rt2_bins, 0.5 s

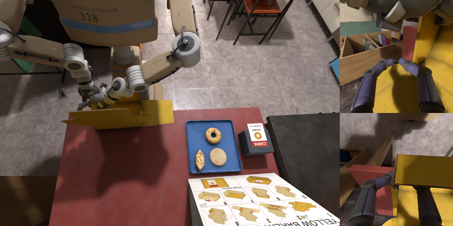R 362 -118 32, 29 -5 -96, -2 100 -6, 3, tips 0 -8 144, 0 12 144. L 438 -115 142, 19 -81 -55, -3 56 -83, 9, tips 0 13 146, 0 -12 147. Base. Camera 713 211 800, -37 6 -93, 5 100 5

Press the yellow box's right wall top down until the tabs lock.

0 132 129 128 125 129 128 255 128 125 131 128 132 132 117 160 133 121 138 134 225 128 130 128 128 125 128 128 128 128
